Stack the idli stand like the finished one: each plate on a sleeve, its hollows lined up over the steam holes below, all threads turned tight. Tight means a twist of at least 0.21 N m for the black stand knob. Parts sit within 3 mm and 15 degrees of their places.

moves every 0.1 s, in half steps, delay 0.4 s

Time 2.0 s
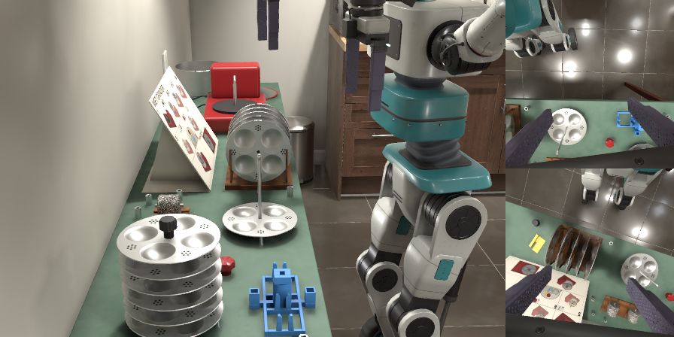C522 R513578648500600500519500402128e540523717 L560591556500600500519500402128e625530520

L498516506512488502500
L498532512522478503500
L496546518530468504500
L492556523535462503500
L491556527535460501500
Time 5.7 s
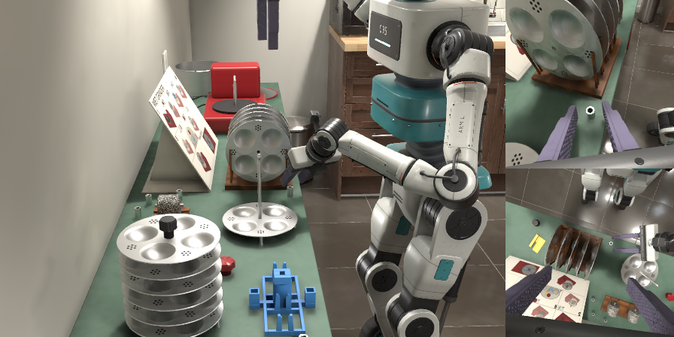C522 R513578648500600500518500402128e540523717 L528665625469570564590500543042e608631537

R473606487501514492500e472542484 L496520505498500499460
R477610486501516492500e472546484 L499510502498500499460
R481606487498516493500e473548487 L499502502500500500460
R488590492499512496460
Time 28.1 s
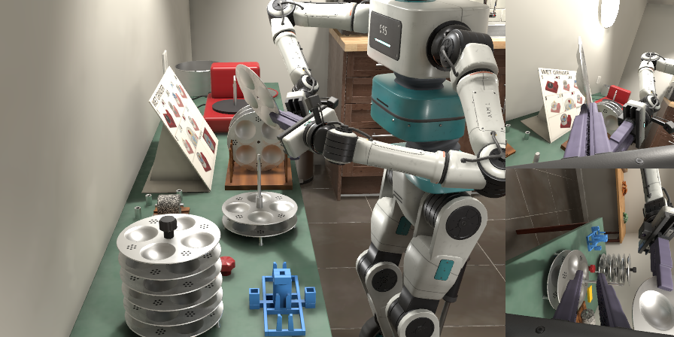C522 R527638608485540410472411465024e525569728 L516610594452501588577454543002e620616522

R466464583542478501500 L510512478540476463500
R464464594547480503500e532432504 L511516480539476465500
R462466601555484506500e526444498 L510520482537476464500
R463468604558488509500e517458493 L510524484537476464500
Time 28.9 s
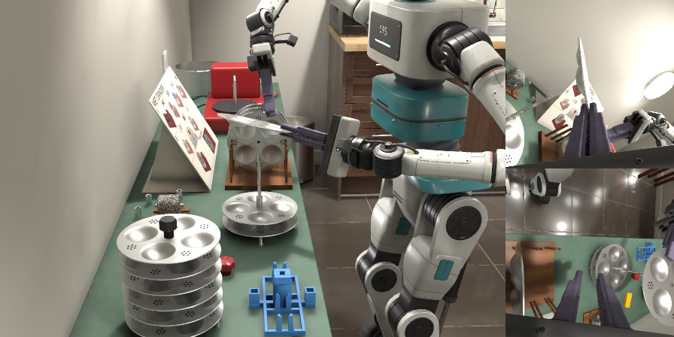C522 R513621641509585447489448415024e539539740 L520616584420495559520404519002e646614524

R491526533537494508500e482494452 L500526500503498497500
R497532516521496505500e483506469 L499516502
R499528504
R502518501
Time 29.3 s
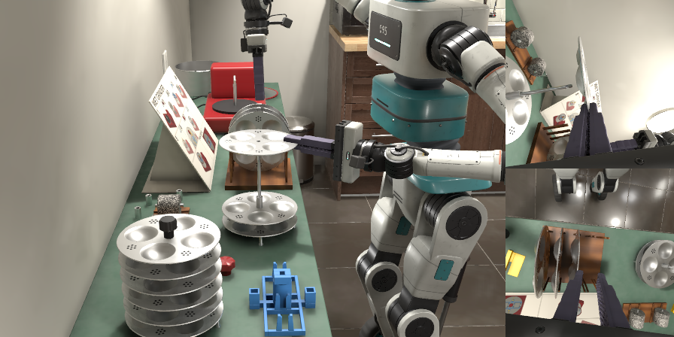C522 R507618660502599486496486401024e540533735 L522622583412500548501400500002e652613527

hold
hold
hold
R501512498 L500508500
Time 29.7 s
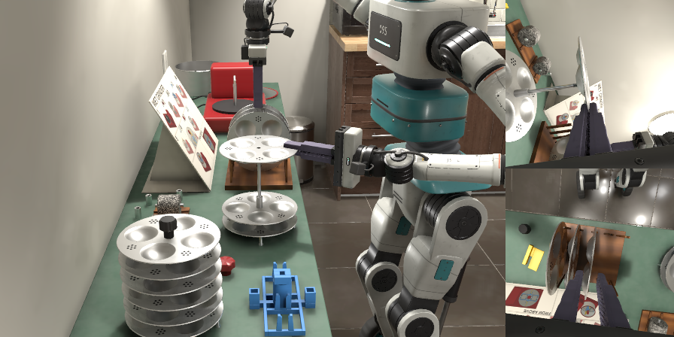C522 R506624663500600500499500400024e537532728 L522625583412500548500400500002e652615529

R501526498 L500516500
R500540500501500498500e484526499 L500518500
R498546499e480538502 L500518500
R498540499e485530501 L500526500
R500526500500500500476 L500534500
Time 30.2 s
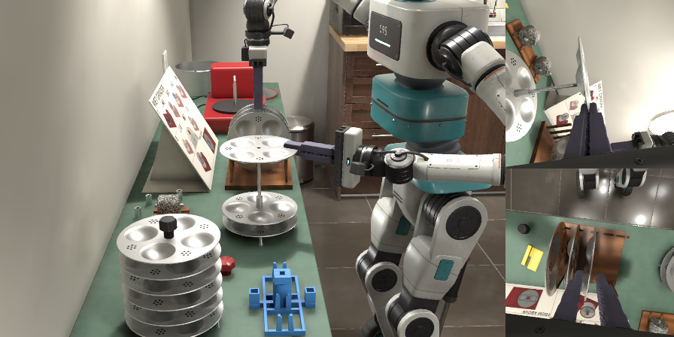C522 R506625663499600499499499400024e536533728 L522626583412500548500400500002e652615529

R500512500 L500550500499498502500
R500504500 L500564500
L500572500
L500570500
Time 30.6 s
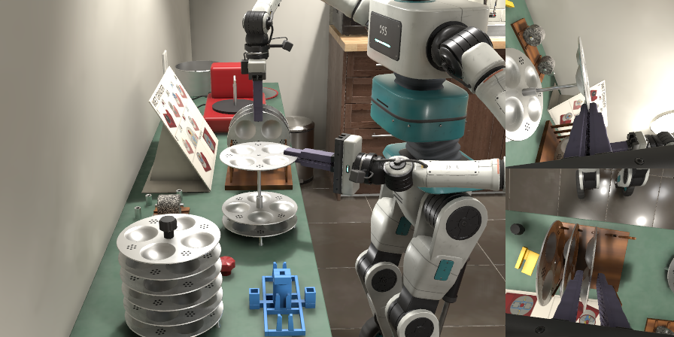C522 R506634663500600500499500400024e533539727 L522630583412500548500400500002e653618531

L500558500
R500498500 L500546500
R500488500 L500534500
R500472500 L500520500500500500514
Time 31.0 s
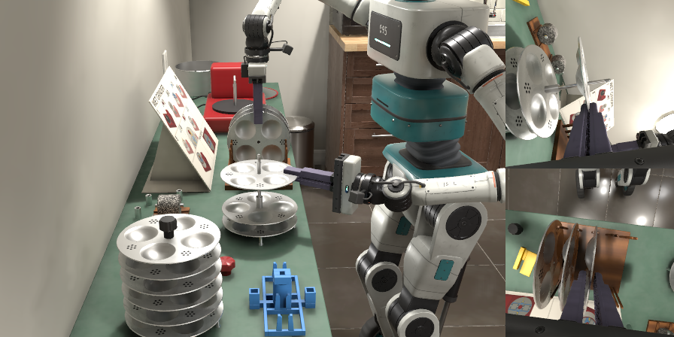C522 R506636663500600500499500400003e532540727 L522643583412499547501400500002e653626539

R500448500 L500510500
R500428500
R500408500
R500396500497500501500e528460510
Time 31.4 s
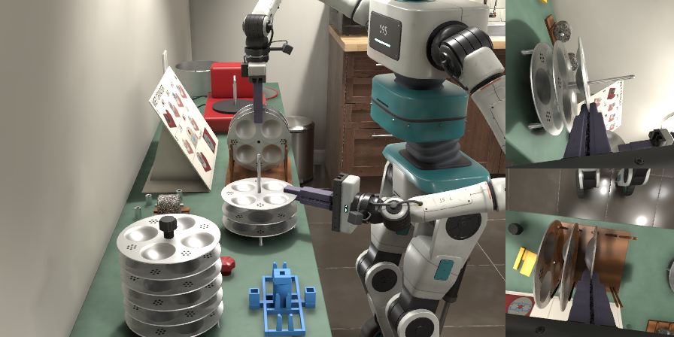C522 R506635663500600500499500400002e532540727 L522654583412500547500400500002e652630545

R499402491491502508500
R496414486487502515500 L503500499
R493410489485500527500 L513500494
R489398496486500535500e553466543 L526500486
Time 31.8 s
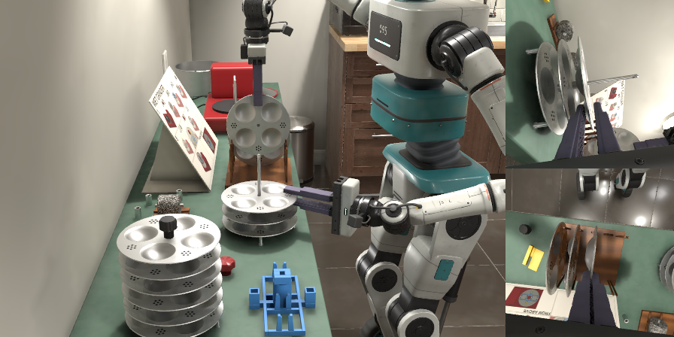C522 R506620663500600500499500400002e536535729 L522655583412500547501400500016e652631545

R491406503489500534500e551468536 L546498475
R492424504492500529500 L559498469500502500500
R492450504496500520500 L556494477496512505500
R495470503498500512500 L546484490492524510500
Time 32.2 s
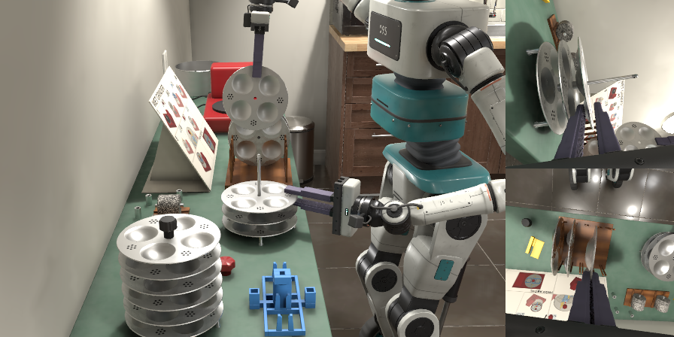C522 R505600661489599491498491400002e543528735 L523655582412500547501400500016e653631545

R497486501 L527466513486538516500
L509446537485546520500
L483434556482548523500
L465430566480546523500
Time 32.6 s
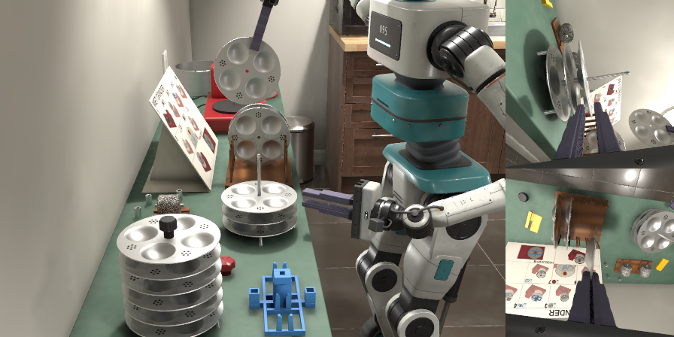C522 R503583662467593485501484401002e552523742 L534655577414499551502400501016e661625544

L453430571478540522500
L448432573475536519500
L444432572473532516500
L442432571474526514500
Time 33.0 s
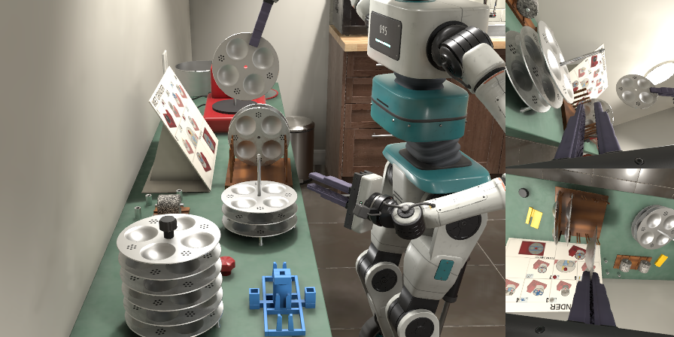C522 R503581662465593485502484401002e553522742 L536644584434495575518402510016e651620532

L444434572473522512500
L444436574470520509500
L443438576468516508500
L442440578468512508500
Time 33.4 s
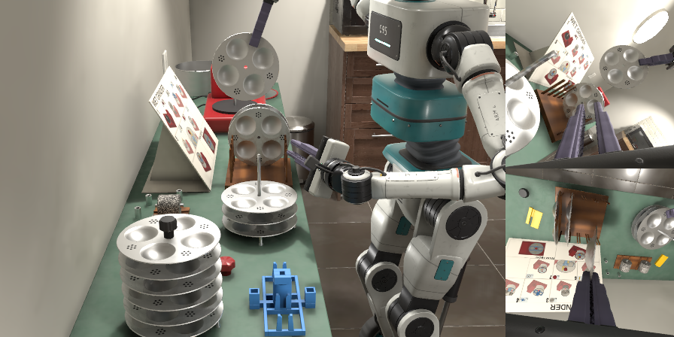C522 R503581662465593485502484401002e553522742 L525629599458503591536409519016e627619524

L445444576468508506500
L450448574469506504500
L458456562471502505500e404454540
L469466549477500505500e429460535
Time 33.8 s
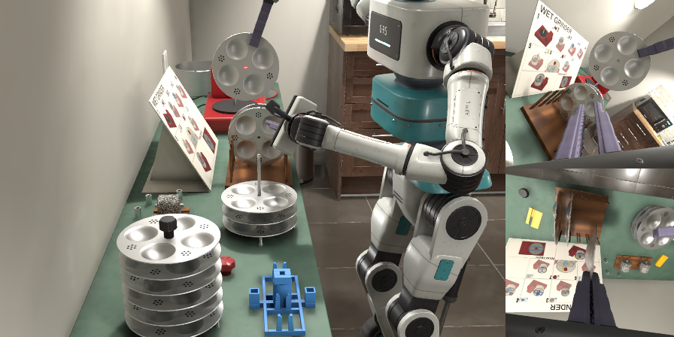C522 R503581662465593485502484401002e553522742 L513616615472521594547418532016e601614524

L480478533484500503500
L489486520491500501500
L495494509
hold
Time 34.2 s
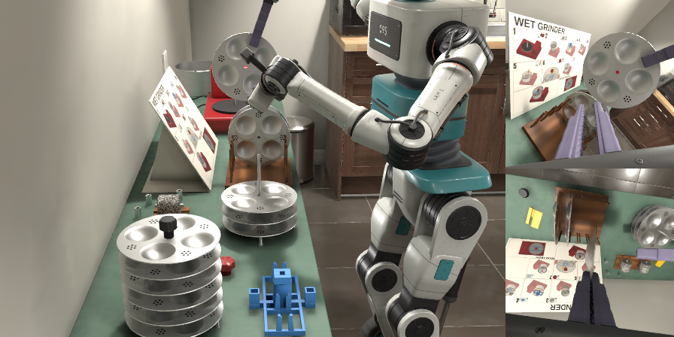C522 R503581662465593485502484401002e553522742 L503605630476541588552429547016e577604531

hold
L500498500
B500500504
B500500512
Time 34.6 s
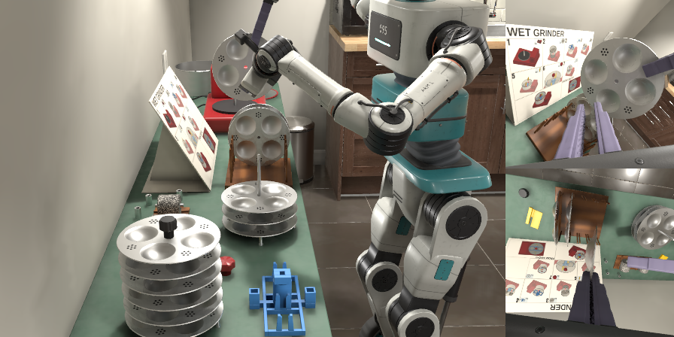C522 R503581662466593485502484401002e553522742 L499601635475548584553434553016e570599534

R501498498 B500500522
L501500498 B500500531
L501500498500498500500 B500500539
R501500498 B500500547
L501500498 B500500554
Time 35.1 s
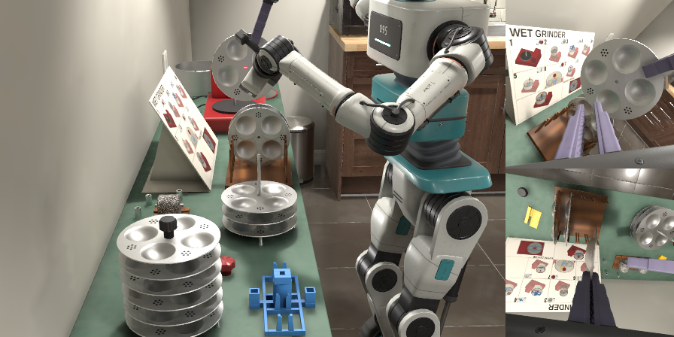C522 R503581660466593484503484401002e552522741 L500601633474548584552434554016e571599534

B500500560
R501498498 B500500566
R501498498 B500500571
B500500575
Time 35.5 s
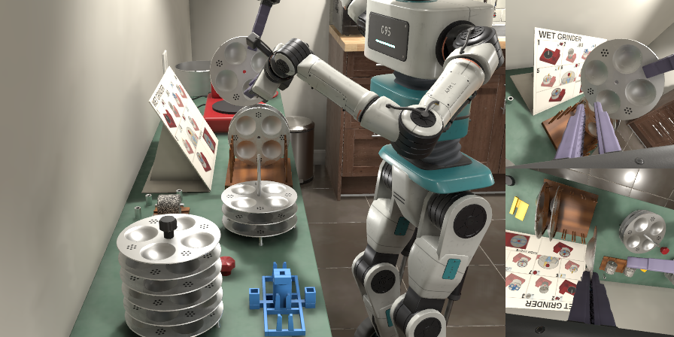C522 R502581646468593480514484402002e541522732 L502601619464548580545434560016e585599528

R500500500497500501500 B500500578
B500500580
R500498500 L502500501 B500500581
B500500582
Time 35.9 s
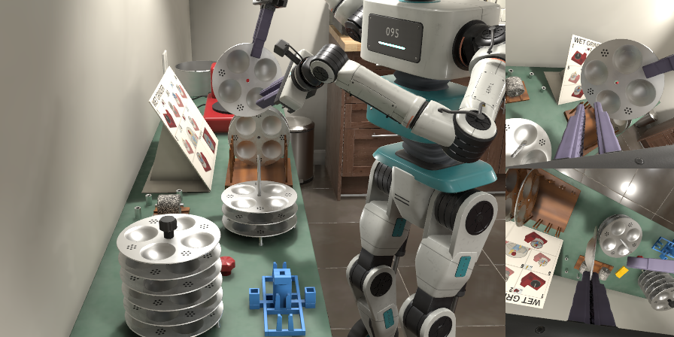C522 R505581622472593475533484407002e526522714 L510601596449547572533434567016e609599523

B500500581
L500500500 B500500579
B500500575
B500500571
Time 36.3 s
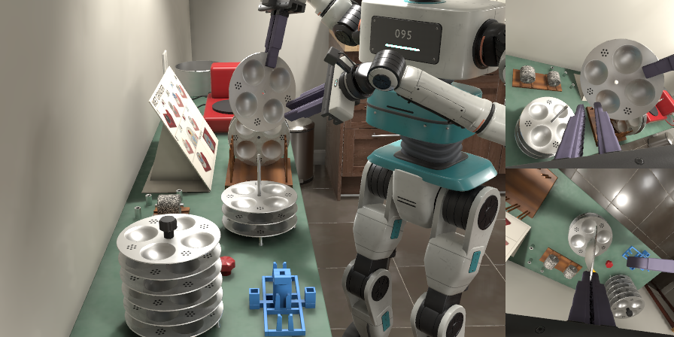C522 R514581594479592468555484418002e513522690 L525601570433547557516434573016e639599523

B500500567
B500500562
B500500555
R499500502 B500500548
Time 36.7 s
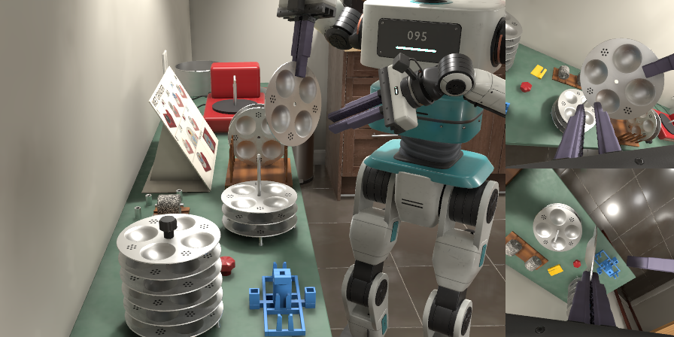C522 R530581570487592464573484433002e506522662 L547601549421547540498434575016e668599531

L497500501 B500500540
B500500532
R497498501 B500500523
B500500514
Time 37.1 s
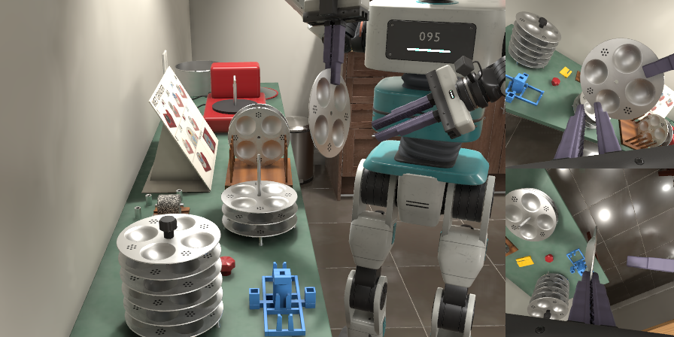C522 R546581554494592462584484448002e505522640 L567601537415547524484434573016e690599542

L497500501 B501500506
B505500501
B514500500
B525500500
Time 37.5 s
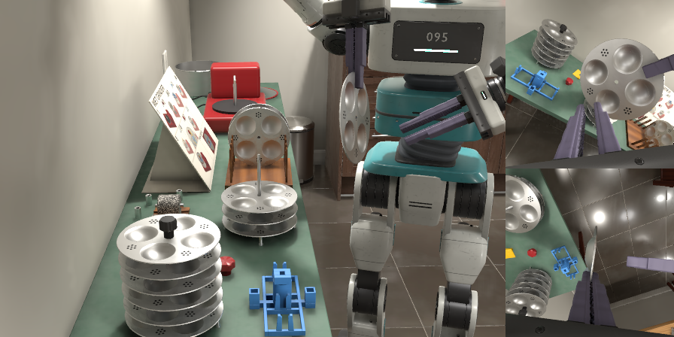C522 R556581547498592462589484457002e506522628 L578601531413547515476434571016e700599549

B536500500
B545500500
B552500501
B558500501
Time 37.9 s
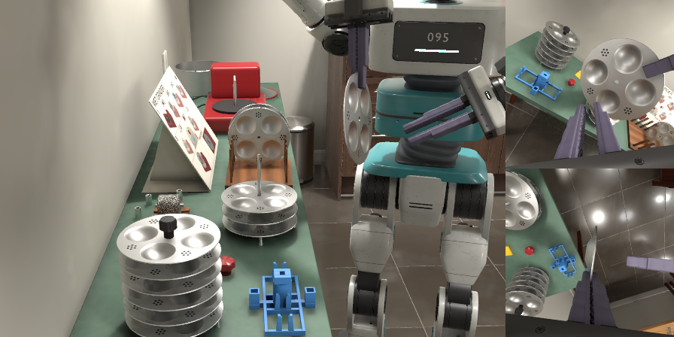C522 R556581544499592461589483458002e506522624 L578601529413547514475434571016e700599547

B563500501
B566500501
B568500501
B567500500
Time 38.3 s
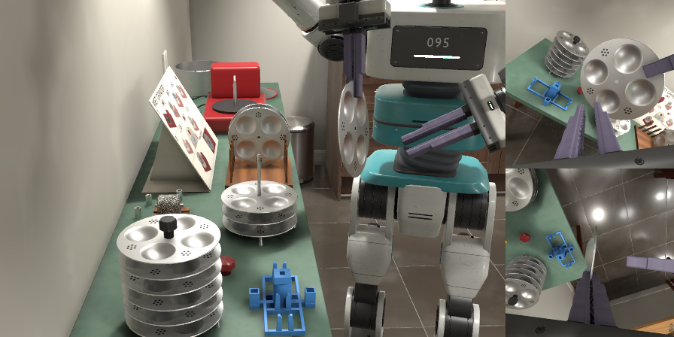C522 R551581526499592461589483458002e501522607 L573601511413548514475434571016e695599530

B565500500
B561500501
B556500501
B549500500
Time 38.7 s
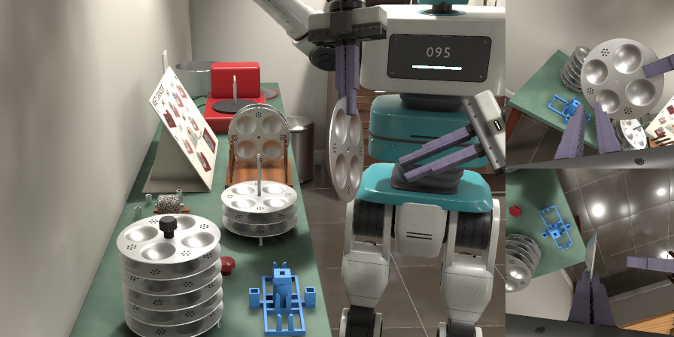C522 R544581498499592461589484458002e493522579 L566601483413548514475434571016e688599502

B541500500
B532500500
B522500500
B511500500
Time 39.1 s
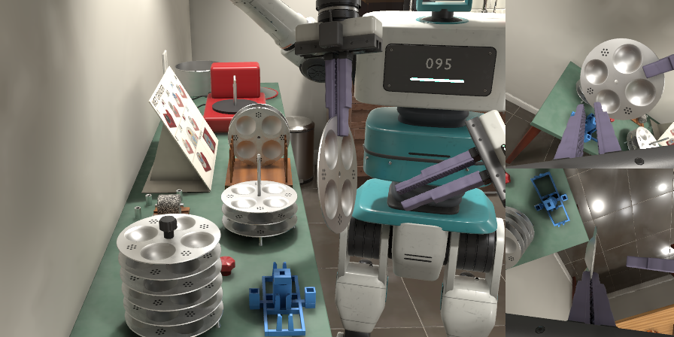C522 R537581471499592462589484458002e486522552 L559602457413548514475434571016e681599476

L501498503498500499500 B503500499
B500500495
L499498502 B499500489
R498500499 B500500482
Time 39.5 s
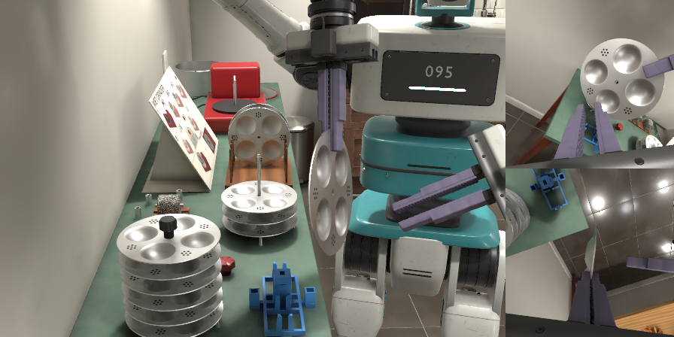C522 R533581457499592462589484458002e482522538 L555602442413548514475434570016e677599462

B500500476
R497498501500502500500 B501500470
L499500502 B501500464
B500500458
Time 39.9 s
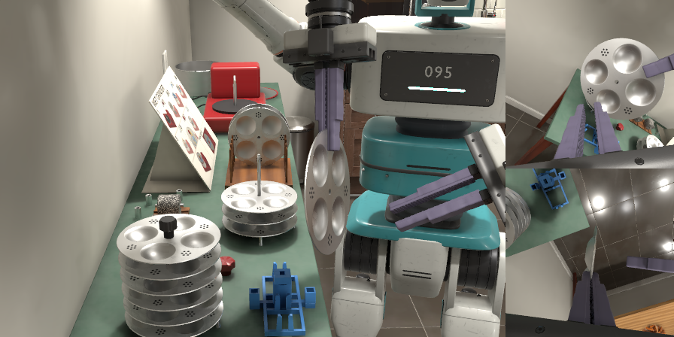C522 R531581458498592461589484457002e482522539 L553601443414548515476434571016e675599460

R499500502 B500500453
L499500502500502500500 B500500448
B500500443
L498500499 B500500439
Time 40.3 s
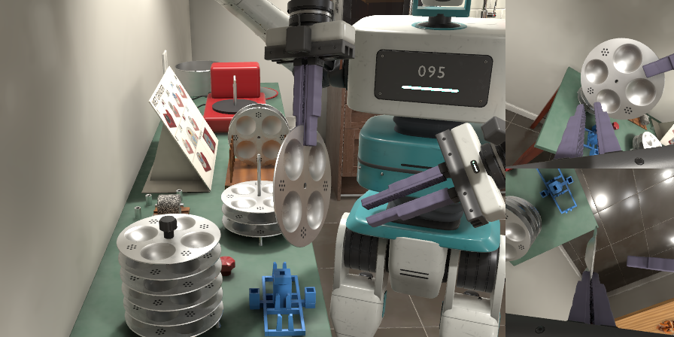C522 R522581464495592462584484449002e480522550 L543601447415548523482434573016e666598454

B500500435
B500500431
B500500427
B500500424
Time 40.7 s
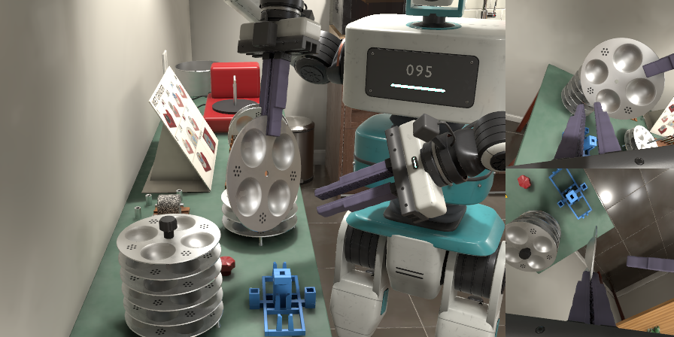C522 R509581477489592463575484436002e481522568 L526602457420548536495434575016e649599444

B500500422
R499500502 B500500420
B500500418
B500500416
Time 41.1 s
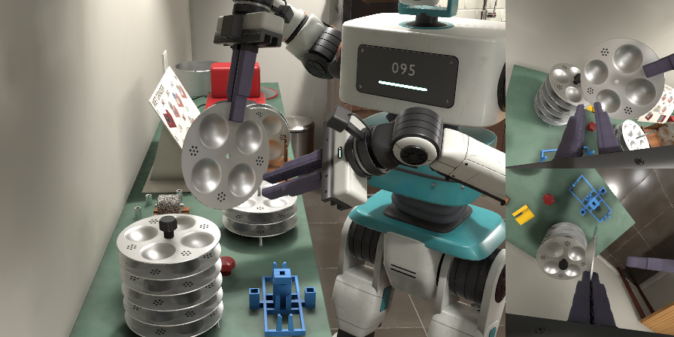C522 R494581498482592466560484422002e485522593 L507601474429548552510434574016e624599436

B500500415
B500500415
B500500415
B500500415
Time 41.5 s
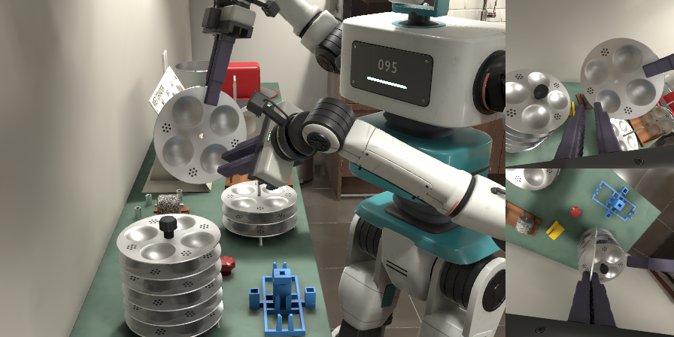C522 R482581525474592472540484410002e497523619 L489601499444548568528434570016e594599434

B500500416
B500500418
B500500420
B500500422
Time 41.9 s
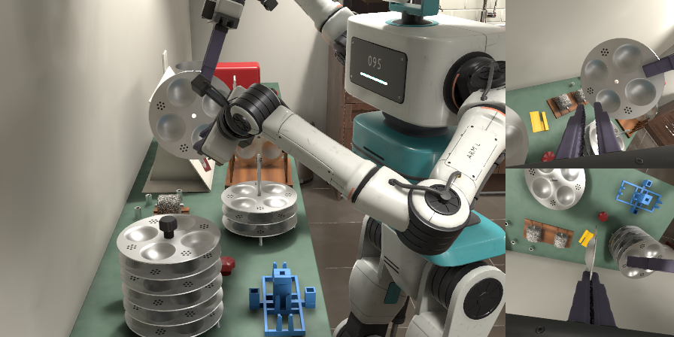C522 R478581556468592479515483403002e516523643 L478601529463548580545434560016e562599439

B500500425
B500500428
B500500431
B500500435
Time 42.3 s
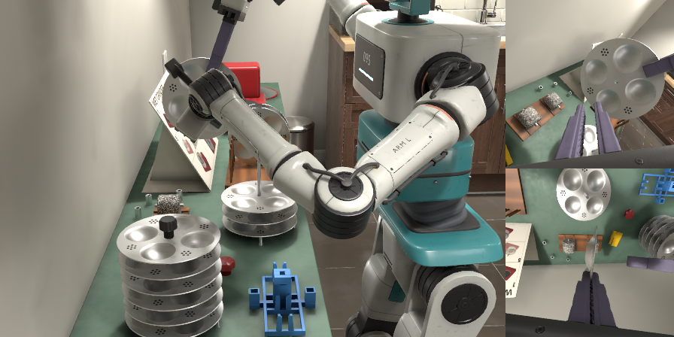C522 R481581586463592488490483402002e540523661 L474601560484548586559434547016e533599452

B500500439
B500500444
R499498497 B500500449
B500500454
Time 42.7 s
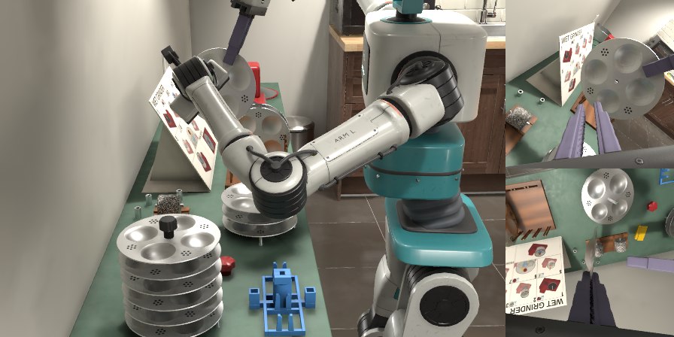C522 R490581611462592496469483406002e564523671 L478601587504548588568434533016e512599469

B500500459
B500500465
B500500470
L499500497 B500500476
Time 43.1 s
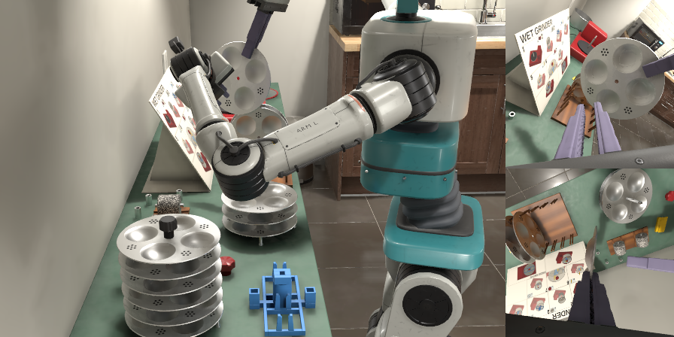C522 R501581629462592503453483413002e584523676 L485601607519548586572434521016e497599485

B500500483
R499500497 L499500497 B500500489
hold
hold
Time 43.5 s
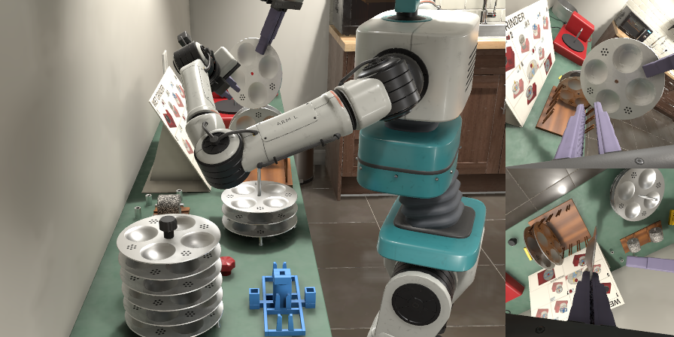C522 R509581639462592507444484419002e597522676 L491601620528548583574434513016e490599497

hold
L500500500500498500500
hold
hold
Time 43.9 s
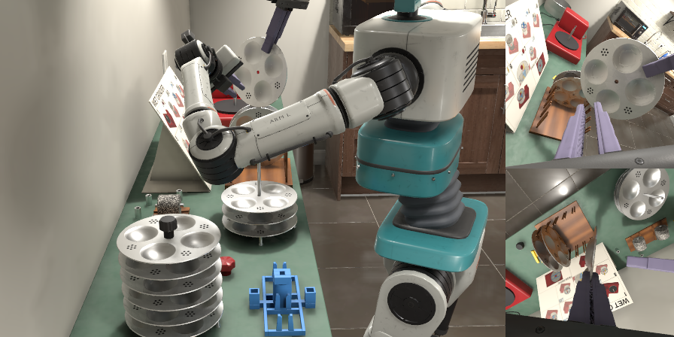C522 R512581642463592509441484421002e601522676 L493601623531548582575434510016e488599501

hold
L492510499499500504500
L484524499496500507500
L467544497489500513500
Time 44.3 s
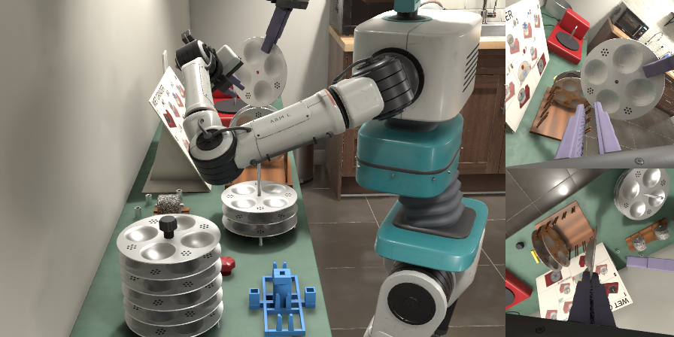C522 R512581642463592509441484421002e601522676 L493601623530548582575434511016e488599500

L453562497487502521526
L438582496483502526500
L429596493480502529500
L425600490477502532500
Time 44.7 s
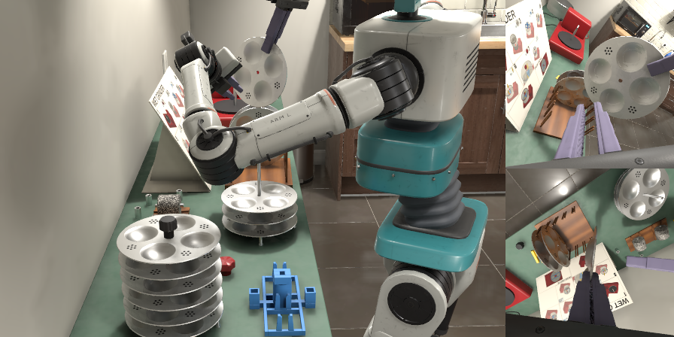C522 R512581642463592509441484421002e601522676 L491604623529550582576436512016e488599500

L425600490477502532500
L425600490477502532500
L425602490477502532500
L431600492478504533500
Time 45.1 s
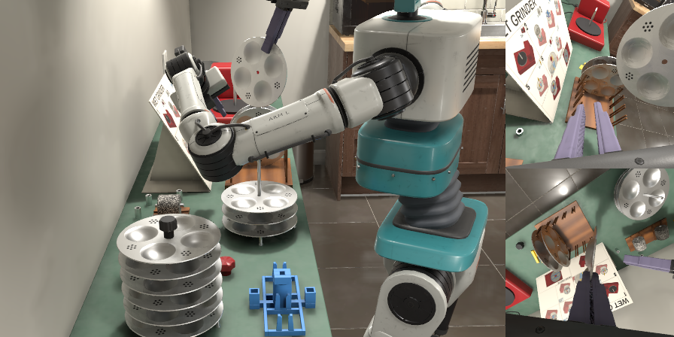C522 R512581642463592509441484421002e601522676 L478621622520564574586453517024e487598503

L442594495480506529500
L460582501482504523500
L475566504485504518500
L487546506492502512500
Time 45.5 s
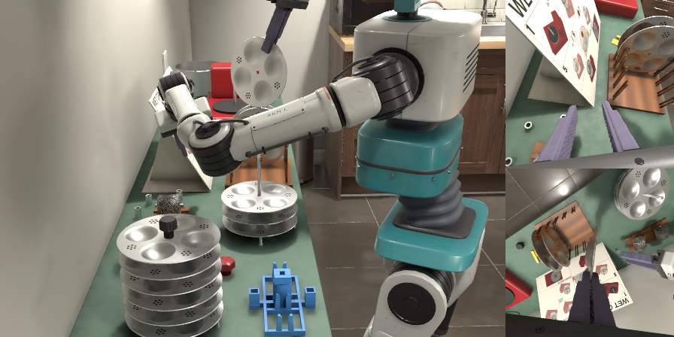C522 R512581642463592509441484421002e601522676 L462643620505579561595478521042e487598510

L494528504
L501514503
hold
hold
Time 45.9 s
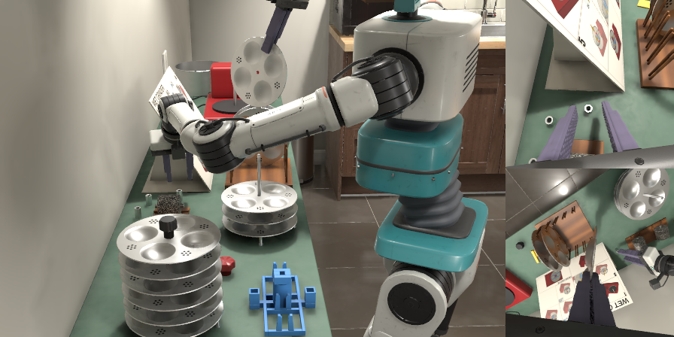C522 R512581642463592509441484421002e601522676 L453661620492586550598498518042e488600517

L500500500
hold
L499508502
L498518506
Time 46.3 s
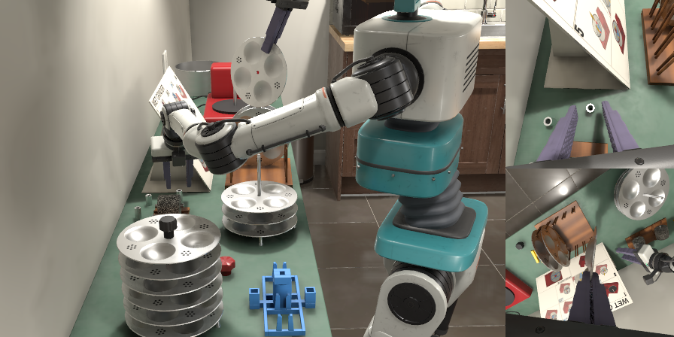C522 R512581642463592509441484421002e601522676 L452665621490587549598500518042e489602519

L499532510
L499536510
L499530508
L499520504500500500460
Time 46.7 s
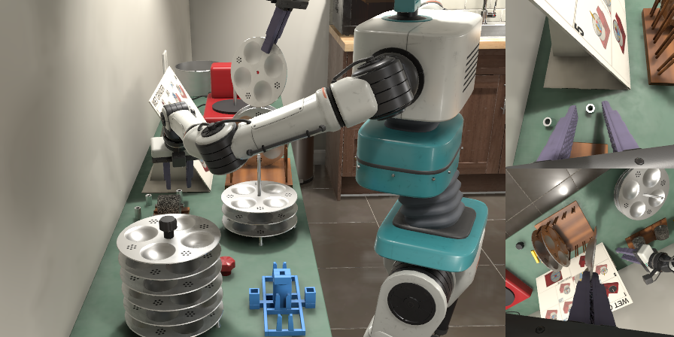C522 R512581642463592509441484421002e601522676 L452666621490587549598500519042e489602519

L501510503500500500460
L499502502500500500460
hold
L500498500500500500479
